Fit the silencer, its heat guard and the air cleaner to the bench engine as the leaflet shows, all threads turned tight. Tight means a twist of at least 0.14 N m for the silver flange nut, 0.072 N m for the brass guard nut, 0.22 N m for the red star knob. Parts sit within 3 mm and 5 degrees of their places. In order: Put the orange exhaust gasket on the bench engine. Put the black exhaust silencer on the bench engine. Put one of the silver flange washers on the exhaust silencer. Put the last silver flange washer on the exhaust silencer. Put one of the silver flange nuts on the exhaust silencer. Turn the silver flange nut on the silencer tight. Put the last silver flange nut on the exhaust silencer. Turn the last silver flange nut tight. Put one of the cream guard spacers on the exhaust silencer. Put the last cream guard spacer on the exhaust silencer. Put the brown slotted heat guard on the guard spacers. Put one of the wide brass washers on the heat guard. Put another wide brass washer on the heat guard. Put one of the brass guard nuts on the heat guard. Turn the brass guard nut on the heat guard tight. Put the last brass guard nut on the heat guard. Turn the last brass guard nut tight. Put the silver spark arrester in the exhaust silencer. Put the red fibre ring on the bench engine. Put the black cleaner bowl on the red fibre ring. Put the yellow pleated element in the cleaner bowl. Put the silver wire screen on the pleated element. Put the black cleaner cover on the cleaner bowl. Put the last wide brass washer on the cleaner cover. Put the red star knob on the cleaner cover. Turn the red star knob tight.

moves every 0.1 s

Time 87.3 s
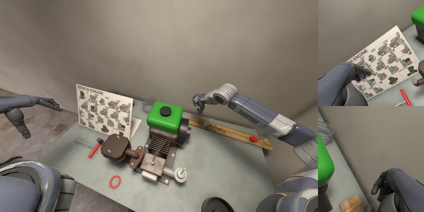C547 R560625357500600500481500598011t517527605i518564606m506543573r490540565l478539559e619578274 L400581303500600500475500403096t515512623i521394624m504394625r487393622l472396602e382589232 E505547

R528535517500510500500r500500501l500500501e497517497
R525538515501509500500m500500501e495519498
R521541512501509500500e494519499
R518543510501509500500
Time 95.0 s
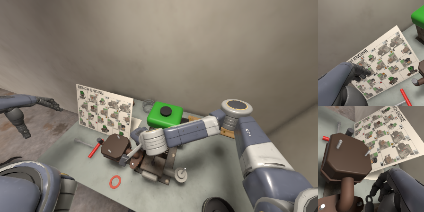C547 R479633303501600499435501576004t518533606i519560608m506544568r490542560l478540554e571579308 L400581303501600500475500403096t515512623i521394624m504394625r487393622l472396602e383589232 E505547

R500513498m500500499r500500499
R501503499l501500499
Rt500502499
Ri501496498
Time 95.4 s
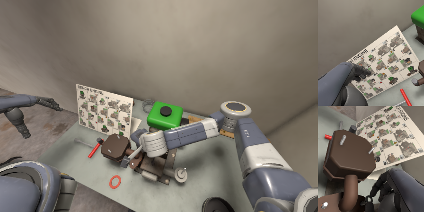C547 R478636303500600499434501575004t518533607i518559608m506544567r490542559l479540554e571581308 L400581303500600500475500403096t515512623i521394624m504394625r487393622l472396602e382589232 E505547

R501500500l500500501
R501506501501500500500m500500501r500500501
R502511502
R502511501
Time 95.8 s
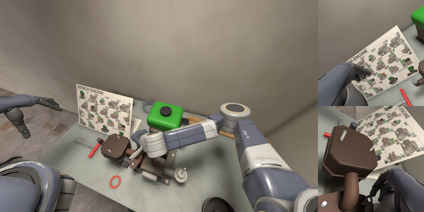C547 R478639304500600500434500575004t518532607i518559608m506544568r490542560l478540555e571582307 L400581303501600500475500403096t515512623i521394624m504394625r487393622l472396602e382589232 E505547

R502509499
R501505498
hold
hold
R501501499500501500500
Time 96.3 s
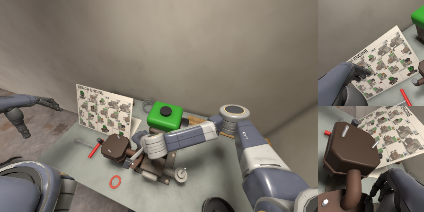C547 R479641304500600500434500575004t518532607i518559608m506544568r490542560l478540555e572584307 L400581303501600500475500403096t515512623i521394624m504394625r487393622l472396602e382589232 E505547

R501502500
R501503499
R501503499
R501504499
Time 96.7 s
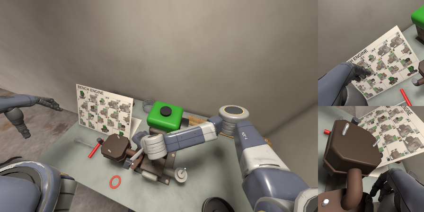C547 R479643304500600500435500576004t518532607i518559608m506544568r490542560l478540555e572585307 L400581303501600500475500403096t515512623i521394624m504394625r487393622l472396602e382589232 E505547

R501505499
R501504499
R500502499t499501499i500497498e499498501
Rt500501500i500499500
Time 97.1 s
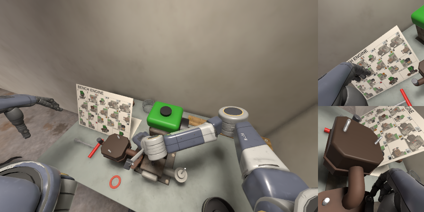C547 R479645304500600500435500576004t518532607i518559608m506544568r490542560l478540555e572585306 L400581303501600500475500403096t515512623i521394624m504394625r487393622l472396602e382589232 E505547

R501500499t500499500i500501500
Rt500498500i500503500
Rt500497500
Rt500499500i500503500m500500502r500500502l500500502
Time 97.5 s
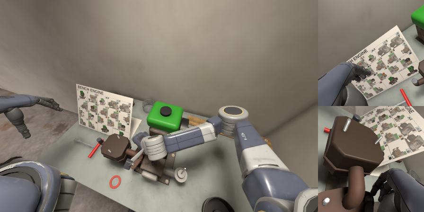C547 R479645304500600500435500576006t518531607i518561608m506544568r490542560l478540555e572585306 L400581303501600500475500403096t515512623i521394624m504394625r487393622l472396602e382589232 E505547

Rm500500504r500498503l501499503
Rm500500505r500498503l501499504
Rm500500504r500499503
hold
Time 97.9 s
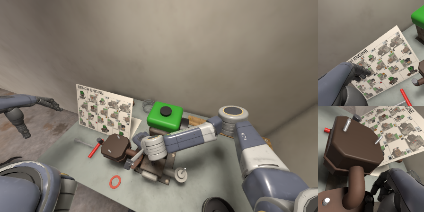C547 R479645304500600500435500576008t518531607i518563608m506544573r490540564l479539559e572585306 L400581303501600500475500403096t515512623i521394624m504394625r487393622l472396602e382589232 E505547

Rr500500502l500500501
R501497499m500500501
R501485499r500500501
R502470500
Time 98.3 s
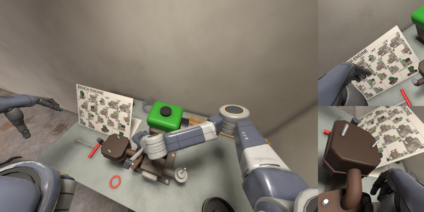C547 R479640304500600500435500576008t518531607i518563608m506544574r490540566l479539559e572584307 L400581303501600500475500403096t515512623i521394624m504394625r487393622l472396602e382589232 E505547

R507458503e507475505
R513452505e513472503
R521452508500501500500e522473499
R527455511e530474495
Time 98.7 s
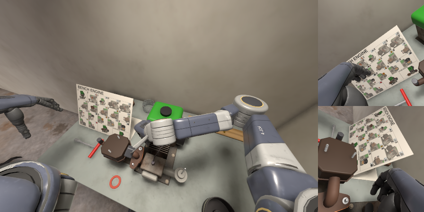C547 R484622307500600500435500576008t518531607i518563608m506544574r490540566l479539559e578573308 L400581303501600500475500403096t515512623i521394624m504394625r487393622l472396602e383589232 E505547

R532460514500501500500
R536464515
R540468517500501500500
R542472519e542489475
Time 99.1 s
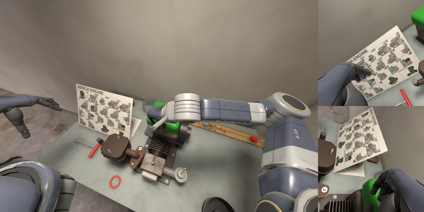C547 R502604315500600500437500577008t518531607i518563608m506544574r490540566l479539559e595566301 L400581303501600500475500403096t515512623i521394624m504394625r487393622l472396602e382589232 E505547

R544477519
R546480520500501500500
R547485520
R546490520
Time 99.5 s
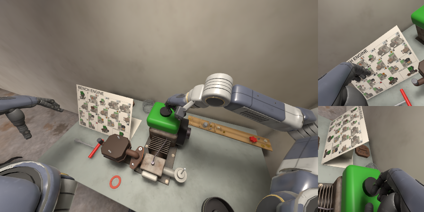C547 R522597324499600500437500578008t518531607i518563608m506544574r490540566l479539559e611566287 L400582303501600500475500403096t515512623i521394624m504394625r487393622l472396602e383590232 E505547

R539499517500501499500
R529506513e515509481
R516506507e507504490
R505502501500500500500e503501496
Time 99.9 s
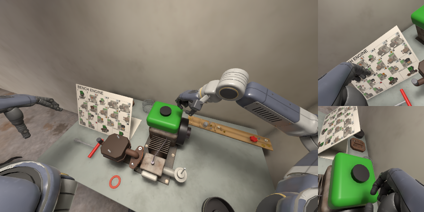C547 R532598329500600500438500578008t518531607i518563608m506544574r490540566l479539559e618569279 L400580303500600500475500403096t515512623i521394624m504394625r487393622l472396602e382589232 E505547

hold
hold
hold
hold
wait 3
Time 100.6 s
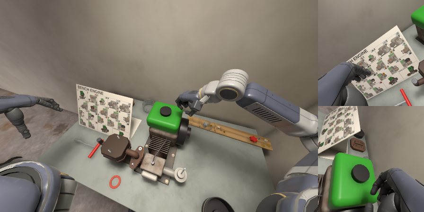C547 R532598329500600500438500578008t518531607i518563608m506544574r490540566l479539559e618569279 L400581303500600500475500403096t515512623i521394624m504394625r487393622l472396602e382589232 E505547

B501501505
B502505518
B504511535
B505515550
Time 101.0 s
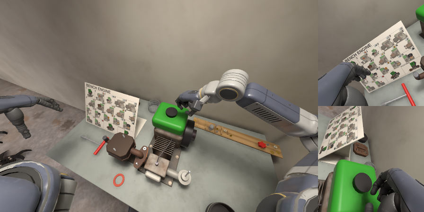C547 R532598329499600500438500578008t518531607i518563608m506544574r490540566l479539559e617569279 L399580303500600500475500403096t515512623i521394624m504394625r487393622l472396602e381589233 E505547

B506517558
B506518559
B506516552
B504512540
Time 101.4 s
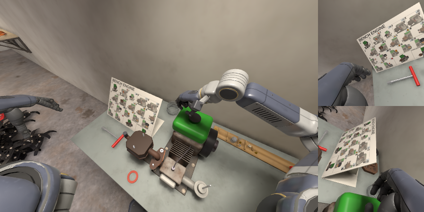C547 R532598329500600500438500578008t518531607i518563608m506544574r490540566l479539559e620569276 L400581303501600500475500403096t515512623i521394624m504394625r487393622l472396602e384589233 E505547

R503500498 B502507523
hold
hold
L503499499500500501500
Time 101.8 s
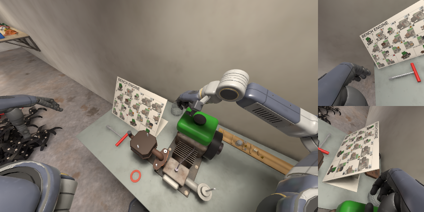C547 R532598329500600500438500578008t518531607i518563608m506544574r490540566l479539559e618569279 L400581303500600500475500403096t515512623i521394624m504394625r487393622l472396602e382589232 E505547

hold
hold
hold
hold
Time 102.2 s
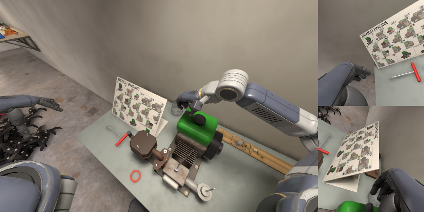C547 R532599329500600500438500578008t518531607i518563608m506544574r490540566l479539559e618569279 L400581303500600500475500403096t515512623i521394624m504394625r487393622l472396602e382589232 E505547

hold
R514500498t500497500i499503500
R528501497500501500500t500495500i499505499
R539505497500502500500t499496500
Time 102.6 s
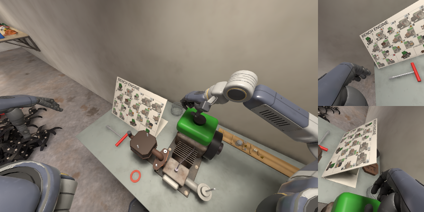C547 R540599328500600500439500579013t518527607i518567608m506544574r490540566l479539559e621571274 L400581303500600500475500403096t515512623i521394624m504394625r487393622l472396602e382589232 E505547

R545509496500503500500e517513461
R548512496500503500500e515515457
R548514497500503500500e511517458
R548515497500503500500e507517460
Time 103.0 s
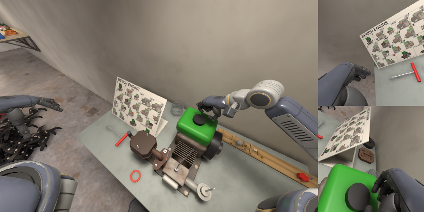C547 R561605328500600500443500582015t517526607i517568607m506544574r490540566l479539559e627578255 L400581303500600500475500403096t515512623i521394624m504394625r487393622l472396602e382589232 E505547

R547516496500503500500e504516462
R547516496500504500500
R546517497500504499500
R546518497500504499500
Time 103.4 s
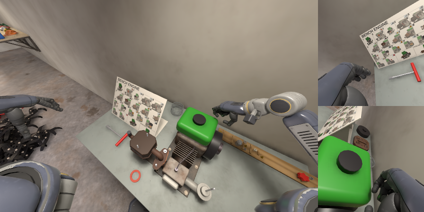C547 R582613326500600500447500585015t517526607i517568607m506544574r490540566l479539559e628585240 L400581303500600500475500403096t515512623i521394624m504394625r487393622l472396602e382589232 E505547

R546519497500504500500e497509475
R546519496500504500500
R545520496500504499500
R544522497500504499500
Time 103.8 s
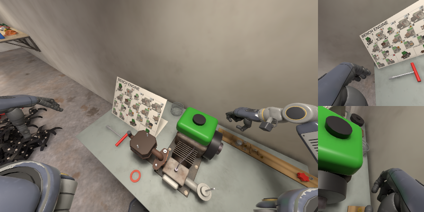C547 R602622325500600500453500588015t517526607i517568607m506544574r490540566l479539559e625590230 L400581303500600500475500403096t515512623i521394624m504394625r487393622l472396602e382589232 E505547

R544523497500504500500
R543524497500504500500e496507492
R542525497500504499500e497505495
R540527497500504499500e496508498
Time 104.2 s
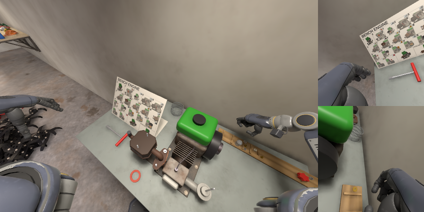C547 R621633324500600500458500591015t517526607i517568607m506544574r490540566l479539559e623594227 L400581303500600500475500403096t515512623i521394624m504394625r487393622l472396602e382589232 E505547

R539529497500503500500e496509501
R537532497500503500500e496509504
R534535497500503499500e496509506
R528537498500503499500e495510507
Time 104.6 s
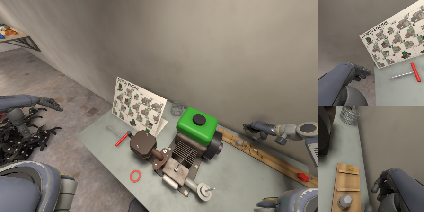C547 R637648323499600500462500593015t517526607i517568607m506544574r490540566l479539559e622598229 L400581303500600500475500403096t515512623i521394624m504394625r487393622l472396602e382589232 E505547

R521537498e494512508
R513532498501502499500e494511507
R506525499
R502514499500501500500
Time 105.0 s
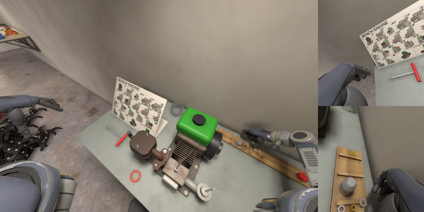C547 R642662323500600500464500593015t517526607i517568607m506544574r490540566l479539559e619603232 L400581303500600500475500403096t515512623i521394624m504394625r487393622l472396602e382590232 E505547

hold
hold
hold
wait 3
R500498500
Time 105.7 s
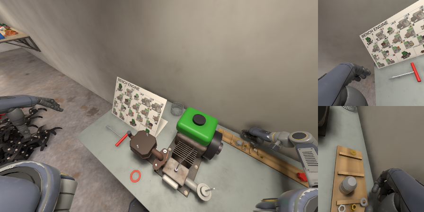C547 R642662323500600500465500594015t517526607i517568607m506544574r490540566l479539559e619604232 L400581303500600500475500403096t515512623i521394624m504394625r487393622l472396602e382590232 E505547

hold
hold
hold
R499506500500505500500
R499512500500509499500
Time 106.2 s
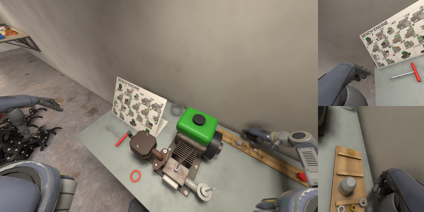C547 R642663323500600500468500595015t517526607i517568607m506544574r490540566l479539559e618604232 L400581303500600500475500403096t515512623i521394624m504394625r487393622l472396602e382590232 E505547

R499513499500506499500
R500511499
R500509499500501500500
R500507499
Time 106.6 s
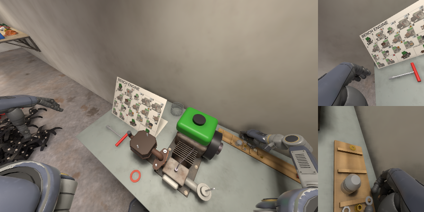C547 R642668323500600500473500596015t517526607i517568607m506544574r490540566l479539559e616607232 L400581303500600500475500403096t515512623i521394624m504394625r487393622l472396602e382590232 E505547

hold
hold
Rt501504500i500496501
Rt500505500
